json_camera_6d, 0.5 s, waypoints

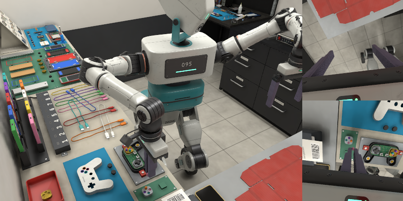R -2 237 844, 0 81 58, -49 -51 71, 8. L 539 0 1029, 0 82 57, -96 16 -23, 128. Base. Camera 766, 0 -82 -57
{"right": {"position": [-0.002, 0.237, 0.844], "rotation": [-0.871, 0.286, -0.400, -0.492, -0.509, 0.706], "gripper": 0.008}, "left": {"position": [0.539, 0.000, 1.029], "rotation": [0.286, 0.550, -0.785, -0.958, 0.164, -0.234], "gripper": 0.128}, "base": [0.000, 0.000, 0.000]}

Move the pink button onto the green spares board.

{"right": {"position": [0.004, 0.276, 0.850], "rotation": [-0.871, 0.281, -0.404, -0.492, -0.496, 0.715], "gripper": 0.008}, "left": {"position": [0.539, 0.000, 1.029], "rotation": [0.286, 0.550, -0.785, -0.958, 0.164, -0.234], "gripper": 0.128}, "base": [0.000, 0.000, 0.000]}
